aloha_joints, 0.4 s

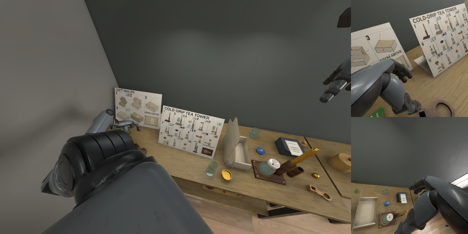R joints 103 45 -63 76 -105 89 -128, 607 4 1407, 0 0 -100, 100 0 0, 96, tips 17 -13 122, 29 106 123, 6 107 125, -18 107 121. L joints -37 31 46 86 90 -66 -37, 195 626 915, 14 -38 -91, -95 -32 -2, 59, tips 17 -9 124, 27 -85 125, 6 -85 125, -13 -40 67. Torso joints 829. Base. Head 50 46. Camera 102 62 1585, 45 54 -72, 77 -64 0
[-0.638, 0.547, 0.806, 1.494, 1.567, -1.153, -0.638, 0.62, 0.017, -0.009, 0.124, 0.027, -0.085, 0.125, 0.006, -0.085, 0.125, -0.013, -0.040, 0.067, 1.804, 0.793, -1.097, 1.326, -1.826, 1.553, -2.235, 1.00, 0.017, -0.013, 0.122, 0.029, 0.106, 0.123, 0.006, 0.107, 0.125, -0.018, 0.107, 0.121, 0.829, 0.000, 0.000, 0.000, 0.877, 0.801]

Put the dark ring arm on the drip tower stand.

[-0.485, 0.638, 0.784, 1.085, 1.650, -1.293, -0.948, 0.62, 0.017, -0.009, 0.124, 0.027, -0.085, 0.125, 0.006, -0.085, 0.124, -0.013, -0.040, 0.067, 1.804, 0.793, -1.097, 1.327, -1.826, 1.554, -2.235, 1.00, 0.017, -0.013, 0.122, 0.029, 0.106, 0.124, 0.006, 0.107, 0.125, -0.018, 0.107, 0.121, 0.829, 0.000, 0.000, 0.000, 0.875, 0.801]
